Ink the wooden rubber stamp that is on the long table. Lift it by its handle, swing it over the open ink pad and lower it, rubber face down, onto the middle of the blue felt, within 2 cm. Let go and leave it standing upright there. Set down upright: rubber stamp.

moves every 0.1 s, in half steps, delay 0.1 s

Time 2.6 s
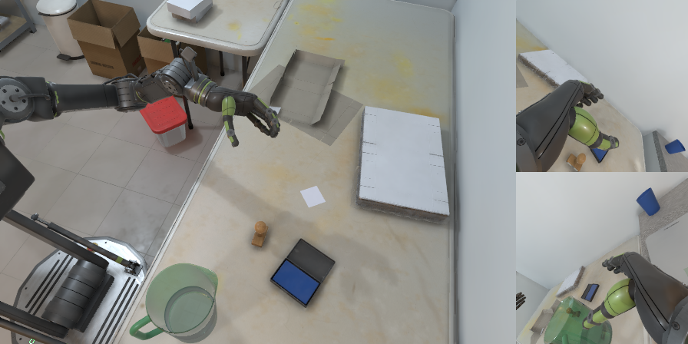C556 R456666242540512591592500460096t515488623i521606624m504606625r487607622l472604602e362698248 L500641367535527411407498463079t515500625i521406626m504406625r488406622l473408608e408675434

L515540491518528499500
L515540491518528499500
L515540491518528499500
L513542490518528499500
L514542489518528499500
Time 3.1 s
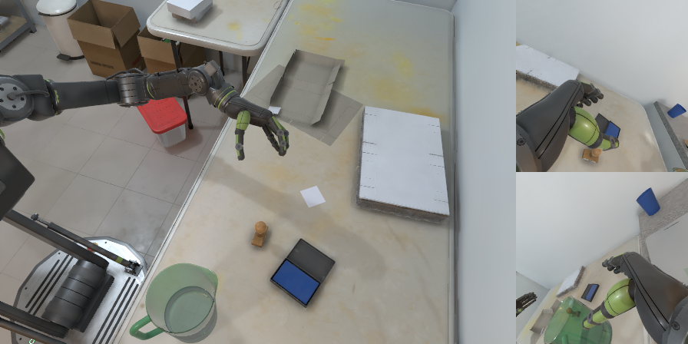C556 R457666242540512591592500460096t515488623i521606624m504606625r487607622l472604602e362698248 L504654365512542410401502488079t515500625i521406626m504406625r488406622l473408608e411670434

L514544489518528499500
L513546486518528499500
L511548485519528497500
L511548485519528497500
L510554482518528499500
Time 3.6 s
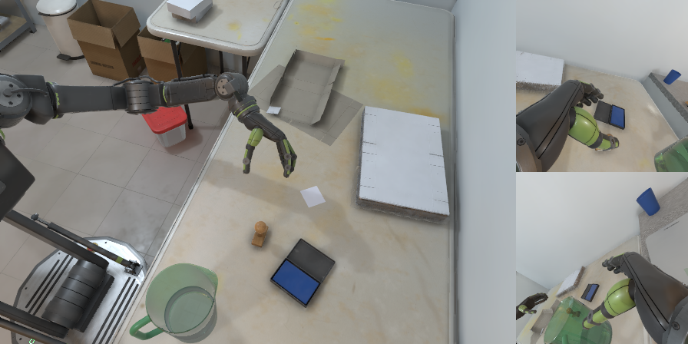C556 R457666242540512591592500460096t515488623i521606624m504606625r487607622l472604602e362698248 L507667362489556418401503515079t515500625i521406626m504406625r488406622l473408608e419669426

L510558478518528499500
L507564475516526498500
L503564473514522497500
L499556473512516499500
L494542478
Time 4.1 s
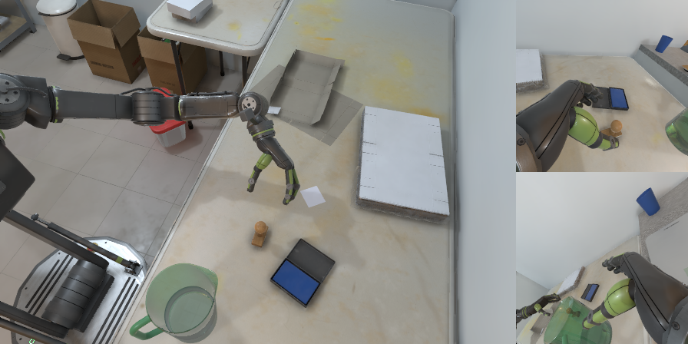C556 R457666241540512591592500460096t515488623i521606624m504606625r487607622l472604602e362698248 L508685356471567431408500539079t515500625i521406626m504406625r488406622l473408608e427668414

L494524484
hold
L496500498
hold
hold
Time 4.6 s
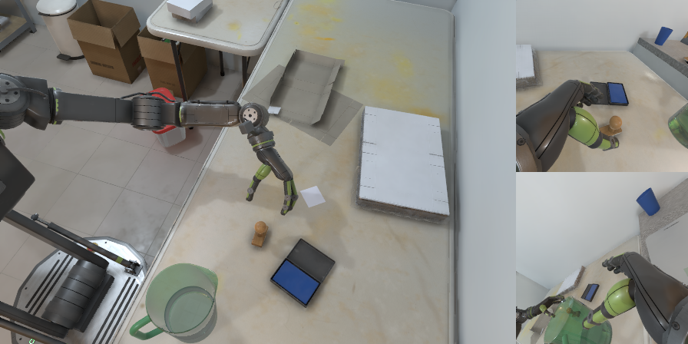C556 R456666242540512591592500460096t515488623i521606624m504606625r487607622l472604602e362698248 L508690353470568433408500540079t515500625i521406626m504406625r488406622l473408608e427670412

hold
hold
L496494498
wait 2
Lt500501500m500501500r500501500l499501501
L495508491t500490500i500511500m500511500r500511500l499506501
L492522479t500491501i500505501m500503500r500505500l499500500
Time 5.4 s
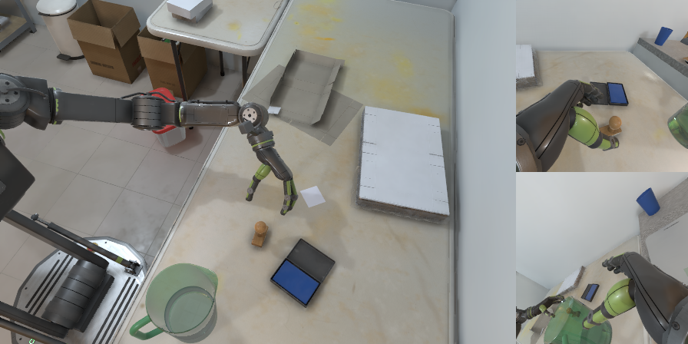C556 R456666241540512591592500460096t515488623i521606624m504606625r487607622l472604602e362698248 L508689353470568433408500540079t515500625i521406626m504406625r488406622l473409608e427670412

L489532471t500499500i500502500m500503500r500503500l500503500
L486536468t500499499i500502499m500504500r500503500
L487534470t500501499i500500499m500505500l500503500
L489530475i500503500l500501500
L492522483t500496500i500503500
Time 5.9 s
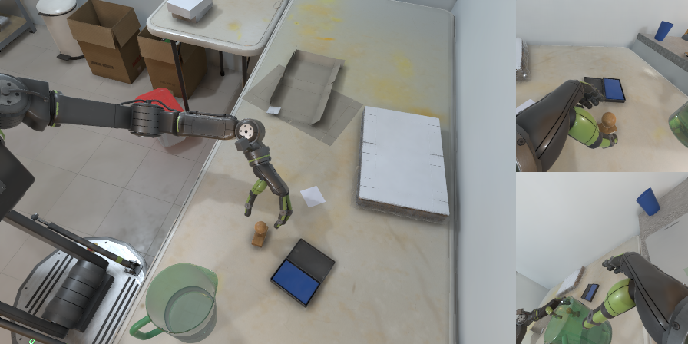C556 R457666241540512591592500460096t515488623i521606624m504606625r487607622l472604602e362698248 L505698346470568433408500540064t515494625i521414625m504415625r488414622l473414609e425675409

L493514490t501482499i500511500m500505499
L495506496t500497500i500502500m500501500
Lt500486499i500507500m500504500
L498498499t499507500i500496500m500498500
Lm500498500
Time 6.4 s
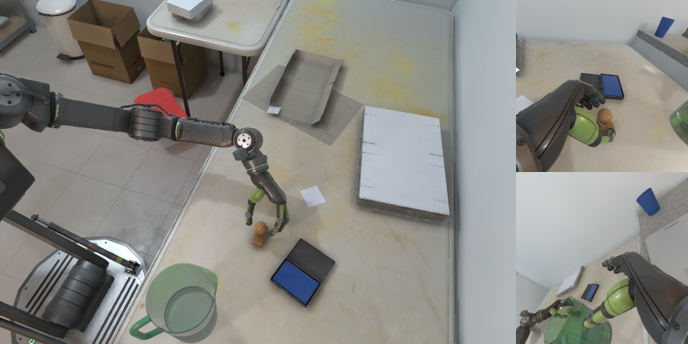C556 R456666241540512591592500460096t515488623i521606624m504606625r487607622l472604602e362698248 L504702344470568433408500540050t515484624i521419626m504418625r488416622l473414609e424677408

hold
hold
Lt500493500i500506500m500506500r500506500l500506500
Lt500488500i500512500m500512500r500512500l500513500
Lt500488500i500512500m500512500r500512500l500512500
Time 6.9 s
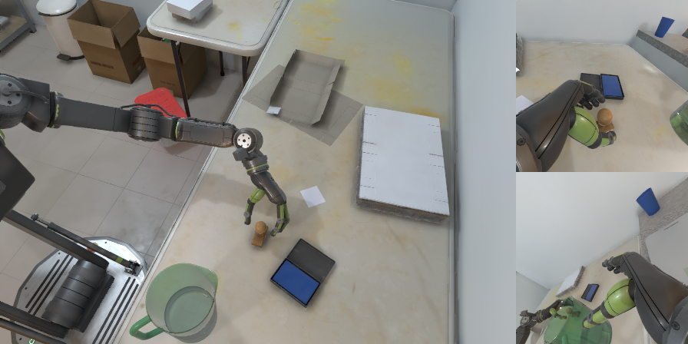C556 R456666241540512591592500460096t515488623i521606624m504606625r487607622l472604602e362698248 L504702343470568433408500540056t515488624i521418626m504418625r488417622l473415609e424677408

Lt500489500i500513500m500512500r500512500l500512500
Lt500490500i500506500m500510500r500511500l500505500
Lt500496500i500506500m500505500r500505500l500505500
Lt500501500i500502500m500500499r500506500l500506500
Lt501496499i500505499m500500499
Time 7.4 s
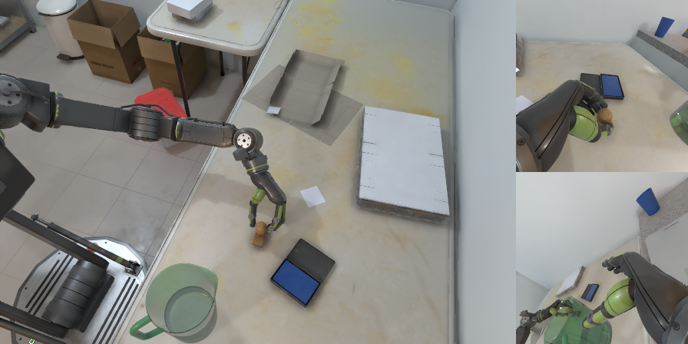C556 R456666241540512591592500460096t515488623i521606624m504606625r487607622l472604602e362698248 L504702343470568432408500540026t515474625i521432626m504434626r488435622l472431609e424677408

Lt501491497i500506498m500501499
Lt501492498i500504499
L498494499t500495499m500502500r500502500l500502500
L498480499t500494499i499505499m500503500
L498464499t501493499i499506499
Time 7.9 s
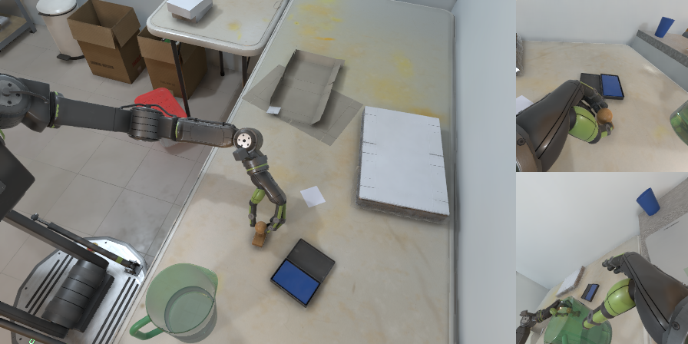C556 R457666241540512591592500460096t515488623i521606624m504606625r487607622l472604602e362698248 L504702343470568433408500540025t515474624i521433626m504433625r488438622l472437609e424677408

L500450496500490500500t501492498
L502442490500480500500e499486523
L507444484500472500500
L511452479500468500500
L515466471500468500500
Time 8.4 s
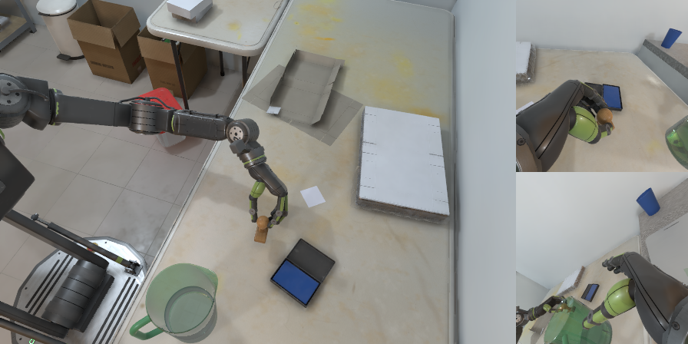C556 R456666242540512591592500460096t515488623i521606624m504606625r487607622l472604602e362698248 L506690341479568430404499528025t515474624i521434626m504434625r488440622l472438609e424674412

L515476470500468500500
L514482467498466499500
L514486467498466499500
L516490468500468500500
L517492466500468500500
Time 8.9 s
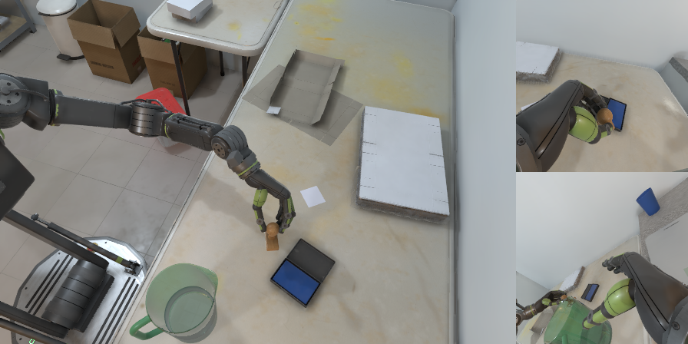C556 R457666241540512591592500460096t515488623i521606624m504606625r487607622l472604602e362698248 L511684333501568426400499498025t515474624i521434626m504434625r488440622l472438609e425675410

L517498466500466500500
L517500466501466498500m500503499
L517500466501466498500
L517502466500466500500t501491498i500507498
L518506464500466500500t501492499i500506499
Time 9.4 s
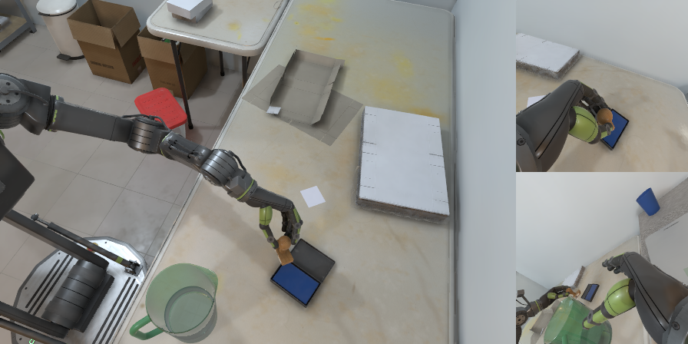C556 R456666241540512591592500460096t515488623i521606624m504606625r487607622l472604602e362698248 L517684324524568430405500468025t515474624i521434626m504434625r488440622l472438609e427678397

L521510463500466500500t501491498i500506498
L521518461500468500500t501489498i500507498
L521524463501472498500
L513524475501482498500t501488497i500508498m500504498r500501500l500501500
L504522486500492500500
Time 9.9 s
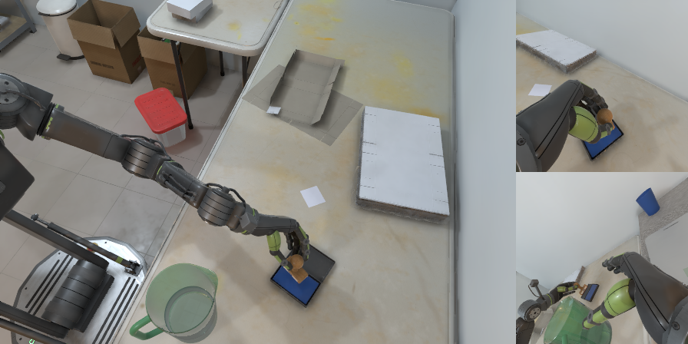C556 R456666241540512591592500460096t515488623i521606624m504606625r487607622l472604602e362698248 L524689314543568440419500441024t515474624i521435626m504434625r488440622l472438609e428678378

L499514497500496500500t501490498i499507499m500504499
L499504502t501492498i499506498m501503499
hold
Li500506498
Lt501491498i500505499
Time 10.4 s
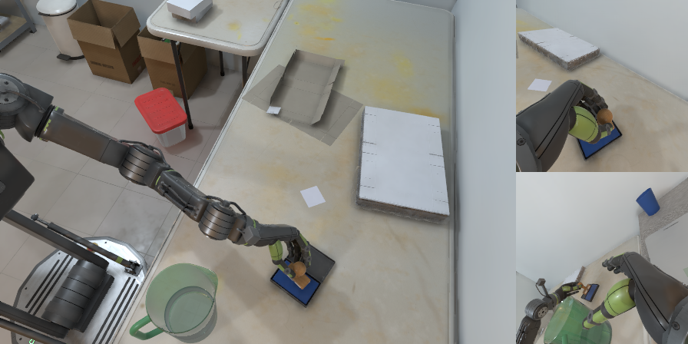C556 R456666241540512591592500460096t515488623i521606624m504606625r487607622l472604602e362698248 L525692313545568442422500438024t515474624i521435625m504435625r488441622l472439609e428679375

hold
hold
L498498504
hold
hold
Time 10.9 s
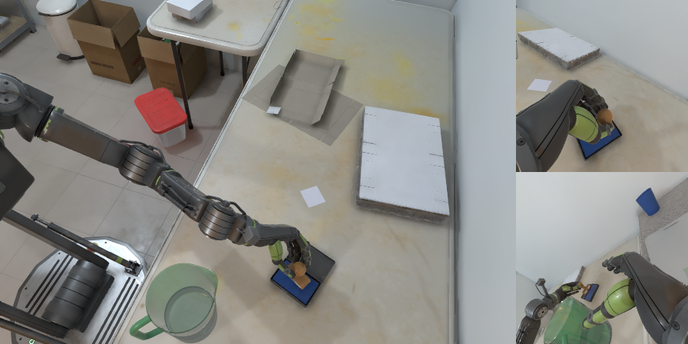C556 R456666241540512591592500460096t515488623i521606624m504606625r487607622l472604602e362698248 L525692313545568442422500438025t515474624i521435626m504435625r488441622l472439609e428679375

hold
L499510502
L499522502
L497526501
L497522501e498504504
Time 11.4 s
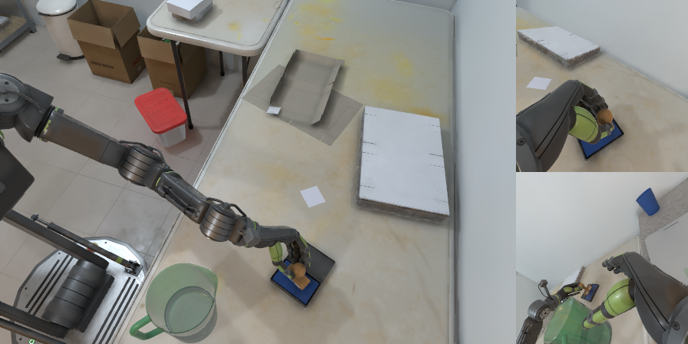C556 R456666241540512591592500460096t515488623i521606624m504606625r487607622l472604602e362698248 L525695313545568442422500438025t515474624i521435626m504435625r488441622l472439609e427679375

L497516501
L499508502
L499504502
hold
hold
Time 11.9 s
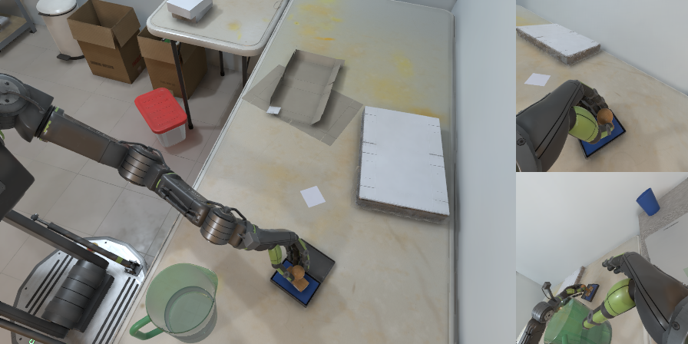C556 R456666241540512591592500460096t515488623i521606624m504606625r487607622l472604602e362698248 L525699313545568442422500438024t515474624i521435626m504435625r488441622l472439609e426680375

Lt501493499i499505499
L499498502t500498500i500502500m500501500
L497494501t500501500i500499500m500499500r500499500l500499500
L497490501t499503500i500497500m500496500r500496500l500496500
L495480507t500505500i500495500m500494500r500494500l500494500
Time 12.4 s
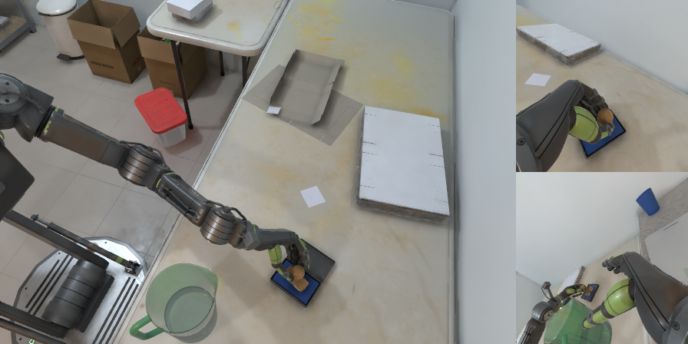C556 R456666241540512591592500460096t515488623i521606624m504606625r487607622l472604602e362698248 L525698313545568442422500438027t515476625i522434626m504434625r488440622l472438609e427680375

L490466513t500516499i500483499m500483500r500479500l498480501
L484452521t500525500i500473500m500476501r500472501l499471498
L480438526t500527500i500471500m500472500r500473501l501472496
L476428529r500480500l501483495
L476426529r500486498l502493497e509486528
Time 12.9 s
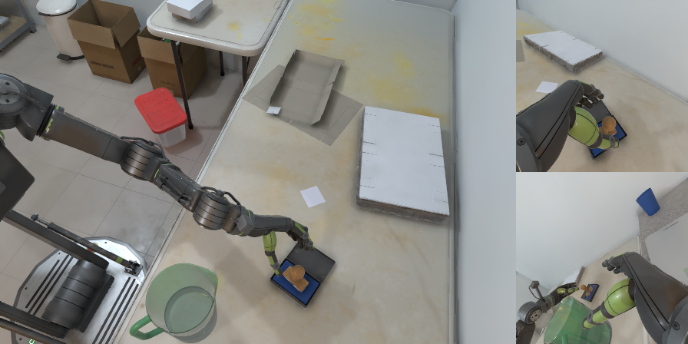C556 R456666241540512591592500460096t515488623i521606624m504606625r487607622l472604602e362698248 L521687318545568442422500438085t515504625i522402626m504405626r487409623l472406607e427680380

L476424529l500495498e513482525
L478428525r500496499l501498499e513482521
L482442521l500498499
L486458516
L493476510
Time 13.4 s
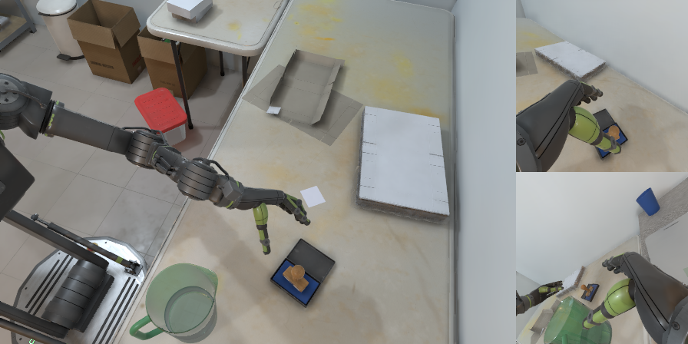C556 R456666241540512591592500460096t515488623i521606624m504606625r487607622l472604602e362698248 L516670324545568442422500438094t515508624i522399626m504399625r487398621l472400605e430676386

hold
hold
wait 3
L498498499
hold
hold
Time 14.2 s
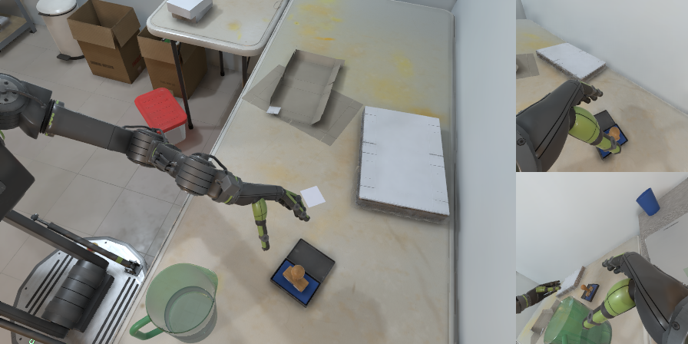C556 R456666241540512591592500460096t515488623i521606624m504606625r487607622l472604602e362698248 L516668325545568442421500438094t515508624i522399626m504399625r487398622l472400604e430676386

hold
hold
hold
hold
hold
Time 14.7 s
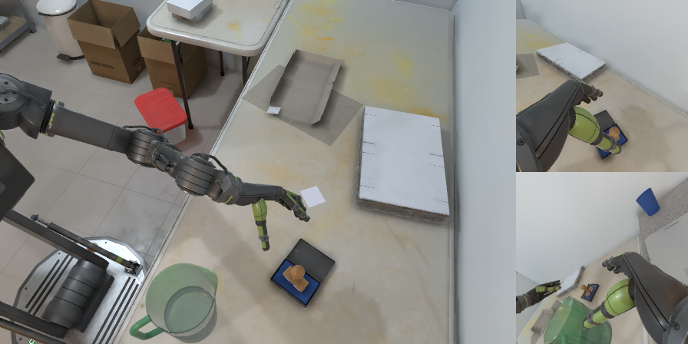C556 R456666241540512591592500460096t515488623i521606624m504606625r487607622l472604602e362698248 L516668324545568442421500438094t515508624i522399626m504399625r487398622l472400604e430676386

hold
hold
hold
hold
hold
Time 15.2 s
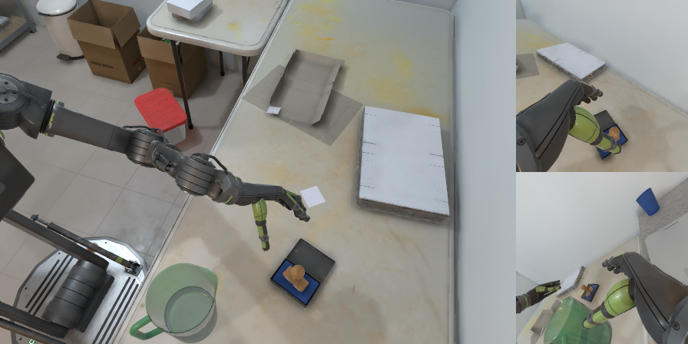C556 R456666241540512591592500460096t515488623i521606624m504606625r487607622l472604602e362698248 L516668324545568442421500438094t515508624i522399626m504399625r487398622l472400604e430676386

done
